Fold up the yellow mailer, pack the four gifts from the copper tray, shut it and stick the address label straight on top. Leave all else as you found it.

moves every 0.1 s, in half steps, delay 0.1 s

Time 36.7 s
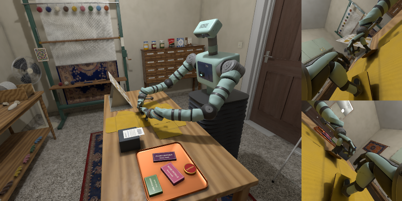C523 R473628511486581444480442421031t513509591i513570592m505536563e541608598 L479629489460581542556558441031t513491591i513430591m505463562e579604440

R494434554516488496500 L521434451487512488500t499500500e490430444
R495452567520488496500 L529450439484512487500t499500500e501434444
R507480586518488497500 L551480428487512490500e524458447
R521498599513488499500 L570500427490512491500
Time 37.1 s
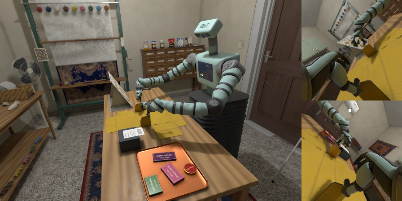C523 R473616525492588453486453413031t513509591i513570592m505536563e534598609 L485616477470588537555547431031t513491591i513430591m505463562e579591427

R530506602510490498500e520480576 L579506429493510492500
R534512601508492499500 L582510430493508494500
R532518601508496499500 L580516431494504496500
R532526599507498497500 L578524432496502495500
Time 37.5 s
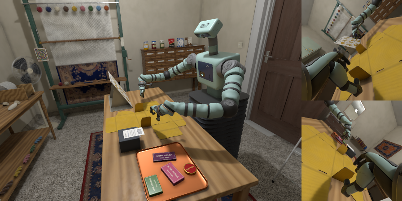C523 R479618547495591460491460409031t513509591i513570592m505536563e540594625 L502618460477592533552540425031t513491591i513430591m505463562e592588416

R533532597507498497500 L578532432495502493500
R532542589506500500500 L570542439496502495500
R526554574504500500500 L560554450497500497500
R518560549504500499500 L542560466497500497500
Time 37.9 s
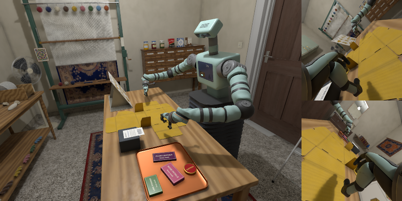C523 R486625567496593464491464407031t513509591i513570592m505536563e550594639 L518625446480593530553536423031t513491591i513430591m505463562e608587410

R509560522 L520560485
R502550506 L506550498
R500526500 L500526500
Le496490495
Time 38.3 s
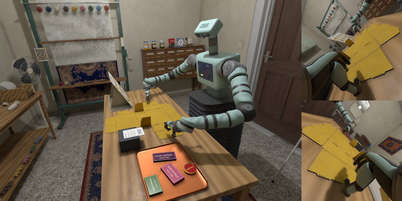C523 R488636572497594465490465407031t513509591i513570592m505536563e554598639 L522636443481594529553535423031t513491591i513430591m505463562e612592411

hold
R503500501
hold
R501508502 L500508500
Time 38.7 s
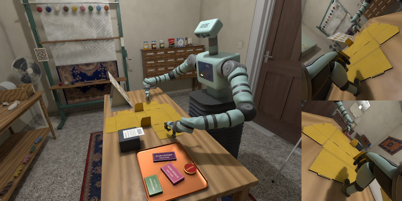C523 R488636572497594466491465407031t513509591i513570592m505536563e555598639 L522636443481594529553534423031t513491591i513430591m505463562e612592411

R500524500 L498524501
R501528497 L499528503
R501516493 L499516507
R504504490 L498506512
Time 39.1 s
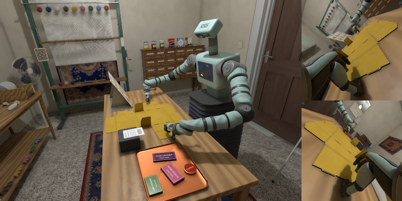C523 R488640571497594466491465407031t513509591i513570592m505536563e555600638 L521640443481594529553534423031t513491591i513430591m505463562e611594412

R506502487 L497504514
R504500490 L497502514
R503494490 L498496512
R501490493 L499490509
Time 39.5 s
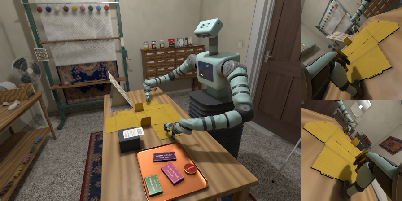C523 R488640570497594466491466406034t511507592i513570592m505536563e555600637 L521640445481594528553534422034t511494591i513430591m505463562e610594412

R502486495496500501500t502504499 L499486507503500503500t502496499
R504482494494500500500 L500482506506500504500
R506478493489502500500t503505499 L501478508509500507500t503495498
R506474489485502500500t503505498 L498474512512498508500
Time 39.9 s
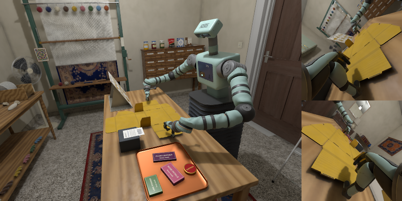C523 R488636570497593464491464407034t511506592i513570592m505536563e555599638 L521636445480593530552536423034t511494592i513430591m505463562e611593412

R507474486481500501500t504506498 L498474516515498509500t504494498
R507474480479500502500 L496474523518500512500
R510476470475500502500t505505499 L495474530520500513500
R511478463474500500500 L492476538522500513500
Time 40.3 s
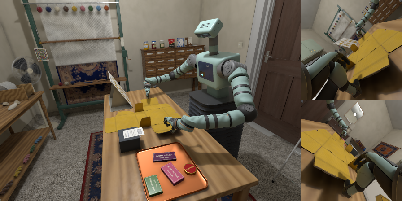C523 R489628568495588452492452413031t511509591i513570592m505536563e556600639 L520628447472588539549548427032t511492591i513430591m505463562e613594412

R512486461480500499500t505503499 L490486541519500510500t505496499
R511494480 L501494523509500505500
R513500523504502499500t505498500 L522498491497500499500t505502500
R536500541512502497500t504497501 L550498486491498493500t505504501
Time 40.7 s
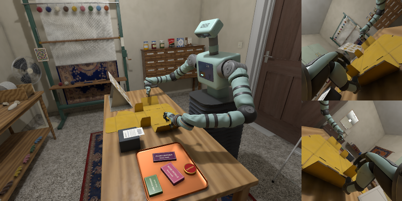C523 R491623564495583445492445417026t514514590i513570592m505536563e557602638 L520623451469583546547555431026t513486589i513430591m505463562e614596413

R575494526514500498500t500496501e541462559 L577494519487498490500t500504501e561452469
R601498500517500500500t497497501 L586498552485500491500t497504501e558448472
R606504479517500500500 L580504571487502490500e543450478
R588518462516500498500t498499500 L559518577487502490500
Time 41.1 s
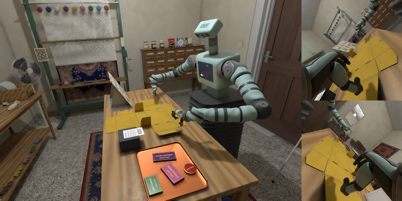C523 R508623567495590456491456411030t514510591i513570592m505536563e567596649 L537623457475590536551544426031t514490591i513430591m505463562e626588407

R563540447516498496500t499499500 L527540578487500490500
R538554450512498497500 L506554562490500491500t499500500
R517556474506500500500 L500556532
R509544494 L504544509
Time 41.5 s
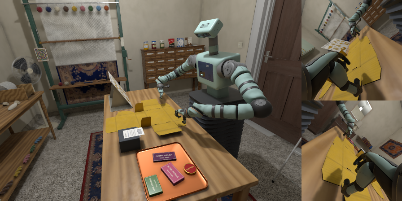C523 R519632558497594465491465407031t513509591i513570592m505536563e568596650 L542632471481594528553534423032t513491591i513430591m505463562e625586406

R504522500 L505522502
hold
hold
hold
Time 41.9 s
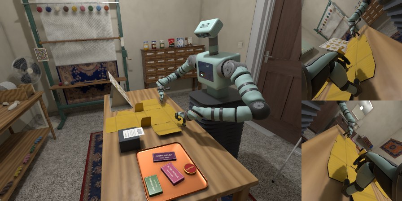C523 R520636558496594466491466407031t513509591i513570592m505536563e569599648 L543636471481594528553534423032t513491591i513430591m505463562e625589408

hold
R503518501 L501518497
R504532499 L501532497
R504524494 L500522504
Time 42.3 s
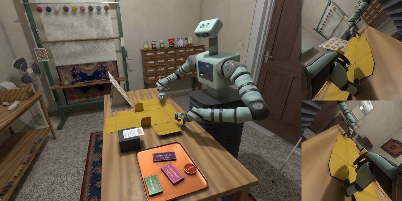C523 R520639557496594466491465407031t513509591i513570592m505536563e570600648 L542639471481594528553534423032t513491591i513430591m505463562e625590408

R503508490 L500508511
R504502488 L499504513
R504502490 L496502512
R503496492 L497498510t501499500
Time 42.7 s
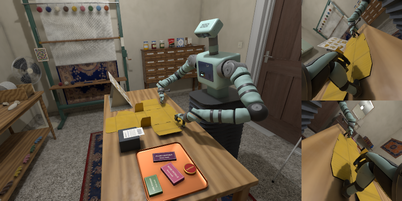C523 R521640556496594466491466406033t512508591i513570592m505536563e570602646 L542640473481594528553534422033t512492591i513430591m505463562e624592409

R501490493t501502500 L499492507
R502486495497500499500t502503499 L500486506503500501500
R505484496494500500500t502504499 L500484506506500504500t503496499
R504478494487500501500t503505499 L501478508509500507500t504495499
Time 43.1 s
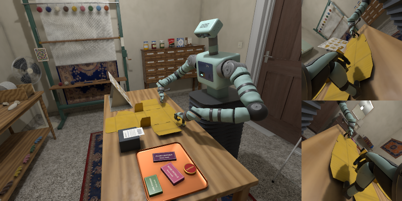C523 R520638555497594465491465407034t511506592i513570592m505536563e569601647 L542638473481594529553535422034t511494592i513430591m505463562e623591409

R505472491483500500500 L502472510515498509500t504495498
R507470486481502501500t504506498 L498470516517498510500t504494498
R509472479477502503500t504506498 L496472523518500512500
R511474470475500502500t504506498 L494474533521500515500t505494498
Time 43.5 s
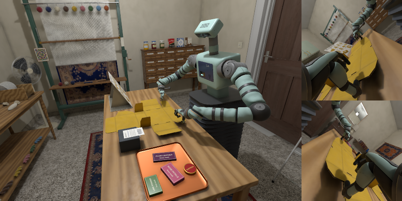C523 R521630554495589455491455411033t510508591i513570592m505536563e571601648 L541630475474589537550545426033t511492591i513430591m505463562e627592409

R511482470476500499500t505505499 L494480533520500513500
R499498503487500499500 L501498497
R486516540502500499500t506499500 L511516459501498497500t505501500
R485532549513502499500t502497501 L513532452488498492500t501503501
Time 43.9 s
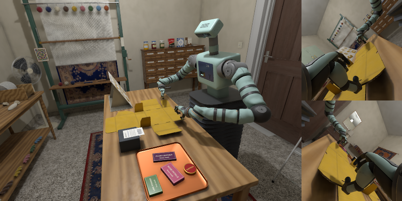C523 R521626553495584446492446416027t514514590i513570592m505536563e574604647 L541626475470584545547554431027t515486590i513430591m505463562e630596411

R494550539521502498500t498496501 L512550465480500489500t498504501
R497556520525500498500 L508556482480500487500t497504501
R498550505523500499500 L502550495481500486500e471476486
R498530501514500498500t499499500 L500530500488500492500
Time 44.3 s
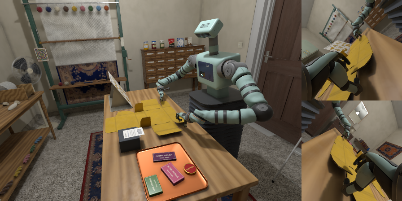C523 R520637560496592460491460409030t514510591i513570592m505536563e573601649 L543637468477592533552540424031t514490591i513430591m505463562e630593410

R500510500506500500500 L499510498
R503502501
hold
L503502501
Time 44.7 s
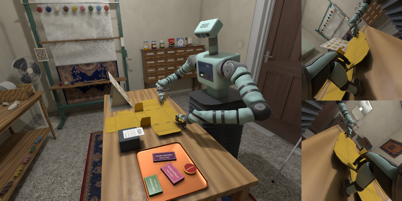C523 R519639560497593464491464407031t513509591i513570592m505536563e571600649 L543639468479593530552536423032t513491591i513430591m505463562e627591409

hold
R500504500 L503504501
R502504499 L503506503
hold
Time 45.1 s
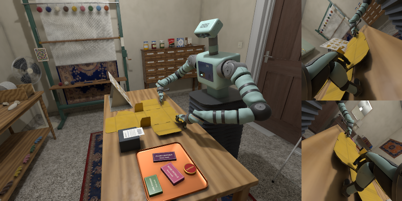C523 R519639560497593464491464407031t513509591i513570592m505536563e571600648 L543639468479593530552536423032t513491591i513430591m505463562e627591409

L502502499499500498500
hold
hold
R505504481 L493502520
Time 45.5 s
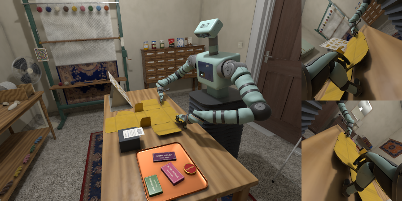C523 R519639560497593464491464407031t513509591i513570592m505536563e572600648 L543640468480593530553536423032t513491591i513430591m505463562e627591409

R508504460 L487502538
R508500456 L487500542501500502500
R511494459496500501500 L488496539503500503500
R513478467490500502500 L492476533509500505500
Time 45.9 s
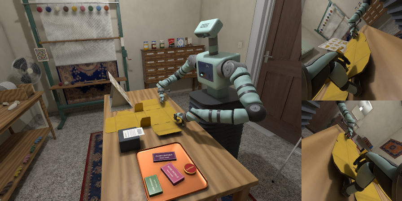C523 R521639552496593464491464407031t513509591i513570592m505536563e569602645 L541639476480593530552536423032t513491591i513430591m505463562e623593410

R512458471483500500500 L495456530513500510500
R515448462478500500500 L494448539517498515500
R515452451477504503500 L488452550519496514500
R516466439477510503500e509536468 L482468561518492512500
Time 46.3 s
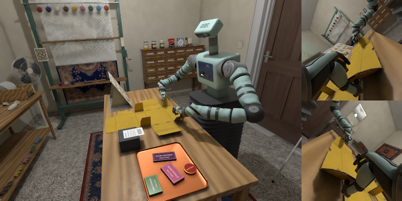C523 R523630544495588453491452413031t512509591i513570592m505536563e568604643 L539630484472588539550548428032t512491591i513430591m505463562e622595411

R519486430482514503500e516550455 L479488571515486511500
R521512429486518502500 L482514572510482509500
R519534434488520503500 L483534565507480508500t501498499
R513550452493516503500t501501500 L489552548507484506500t501498500
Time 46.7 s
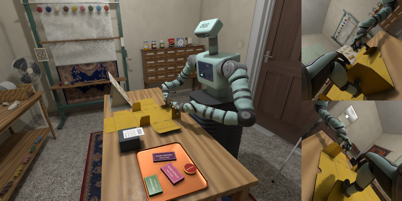C523 R526628528488581443482442421031t512509591i513570592m505536563e572615634 L534627499462581544553558438034t511492591i513430591m505461562e619605419

R508556471494508502500 L491570532506490504500m500502500
R501540487496504500500 L492570518t505497500m501507497
R493494503502500499500 L494496496502500499500t506500500m501510494
Rt499499500 Lt504501500m500503498
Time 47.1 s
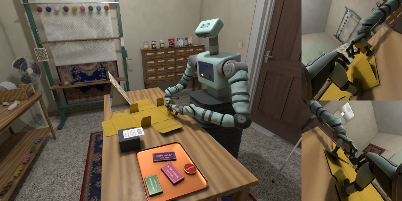C523 R528636523484579441478439424031t514510591i513570592m505536563e579622626 L532635505458580543555560442031t512489591i513430592m505462564e621616429

R503494503500498500500t499499500 Lt501501500
Lt500501500
Lt499501500
hold
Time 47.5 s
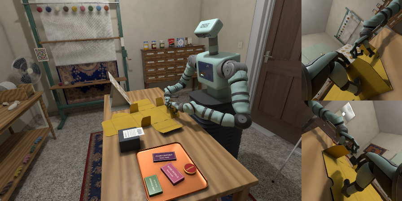C523 R528634523484580442479440423032t513509591i513570592m505536563e578621627 L532630504458580543555560442031t514490591i513430592m505464562e621614428

R498502501502500499500 Lt499501500
R497502499512498497500 L500502500500496500500
R499500498524494497500 L501502497500490500500
R498500501533492495500 L501502497500484500500
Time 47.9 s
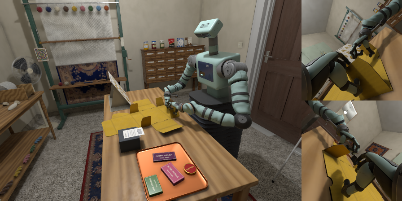C523 R527634523486583447479445419032t513509591i513570592m505536563e576621627 L532630504457580543556560444032t513491591i513430592m505464562e621615428

R496502501535492495500 L499500498500480500500
R496504501536494494500 L499498496500478500500
R496504501536494494500 L500496494500478500500
R498506501536492492500 L501494493499480498500
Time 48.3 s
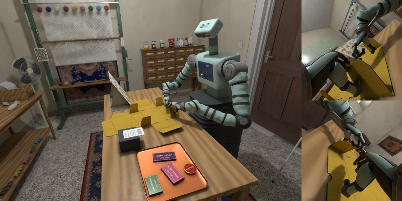C523 R527635524493595470482469407032t513509591i513570592m505536563e565617624 L532629503452580536564560453032t513491591i513430592m505464562e628622438

R497510499536492492500 L503490490499482498500
R497514499532494494500e447472470 L506484487497488499500
R498516501526494496500e460480471 L507476486497494499500
R500522500516496498500 L508468488497502497500
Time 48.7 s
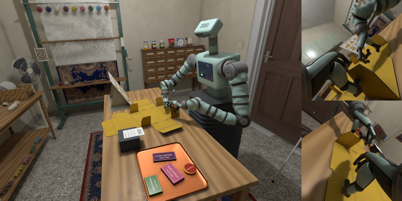C523 R526637525499600495486495401032t513509591i513570592m505536563e552612618 L532626500449581529570559459032t513491591i513430592m505464562e633626447

R502528499 L507462491496506495500
R502524499 L506464493496508495500
R504520499 L506472493498510494500
R518510491500506500500 L512484487499516496500
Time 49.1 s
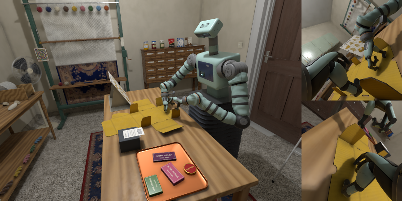C523 R526642525500600500487500401032t513509591i513570592m505536563e551612616 L533618498453583529570555455032t513491591i513430592m505464562e629624442

R533506480500512500500 L521496477497522497500
R542506475500514500500 L528502467497528497500e500436414
R543506474500516500500t502500500 L532500461499532496500e501420411
R543506472500516500500 L529500465499530496500
